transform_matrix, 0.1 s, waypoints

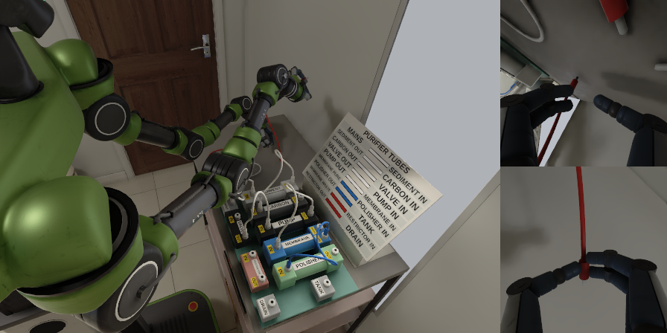R 756 358 1253, 69 69 -22, -39 61 69, 5, tips 0 -11 126, 12 11 130, -12 12 131. L 692 437 903, 25 -71 -66, 68 62 -40, 26, tips 0 22 129, 12 -21 130, -12 -21 130. Base. Camera 199 -462 1757, 28 66 -70, 92 -39 1
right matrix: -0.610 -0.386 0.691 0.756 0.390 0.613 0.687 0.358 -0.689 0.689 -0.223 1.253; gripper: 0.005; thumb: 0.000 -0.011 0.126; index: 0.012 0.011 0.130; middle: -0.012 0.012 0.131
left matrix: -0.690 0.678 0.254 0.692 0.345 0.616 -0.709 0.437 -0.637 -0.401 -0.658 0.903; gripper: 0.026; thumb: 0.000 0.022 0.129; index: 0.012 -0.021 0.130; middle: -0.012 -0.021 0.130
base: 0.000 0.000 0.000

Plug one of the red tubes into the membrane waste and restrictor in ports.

right matrix: -0.610 -0.383 0.694 0.756 0.395 0.612 0.685 0.358 -0.687 0.692 -0.222 1.253; gripper: 0.000; thumb: 0.000 -0.001 0.121; index: 0.012 0.001 0.125; middle: -0.012 0.000 0.125
left matrix: -0.675 0.684 0.276 0.688 0.282 0.586 -0.760 0.380 -0.682 -0.435 -0.588 0.897; gripper: 0.025; thumb: 0.000 0.021 0.129
base: 0.000 -0.001 0.000
